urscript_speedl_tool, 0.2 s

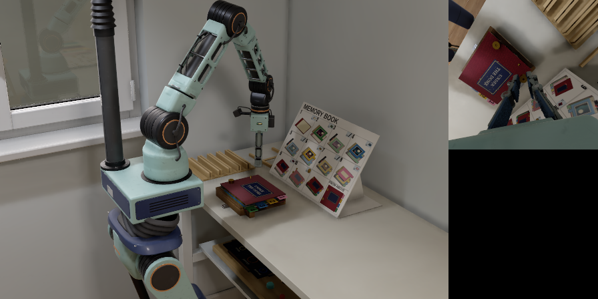R 112 835 1968, -2 100 0, 8 0 100, 19. Base. Camera 954, 0 37 93, 100 1 0

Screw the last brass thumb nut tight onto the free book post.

speedl(in_tool([0.044, -0.020, -0.031, 0.02, -0.02, -1.63]), a=5)
rq_move(255)
set_base([0.000, 0.000, 0.00])
